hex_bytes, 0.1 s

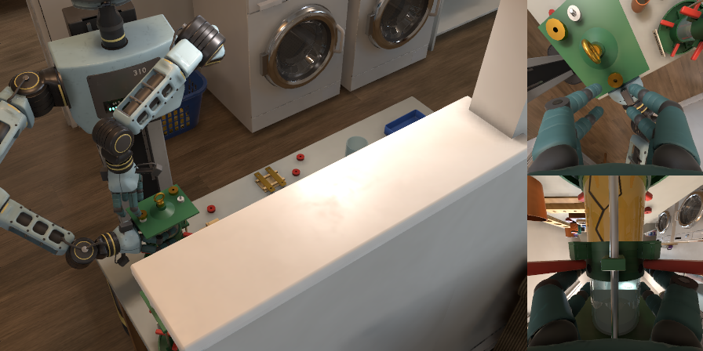R -280 1188 989, 81 21 54, -56 0 83, 68, tips 19 -42 131, 19 43 131, -19 38 131, -19 -38 131. L -340 1067 961, 0 100 1, 4 1 -100, 35, tips 19 26 131, 19 -25 131, -19 -25 131, -19 25 131. Base. Camera 1343, -1 71 70, 100 2 0

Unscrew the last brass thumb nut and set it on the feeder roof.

80080080080080080085D800800800800800800800800800800800800801802805800800800B01800800800800800800800800800800800800800800800
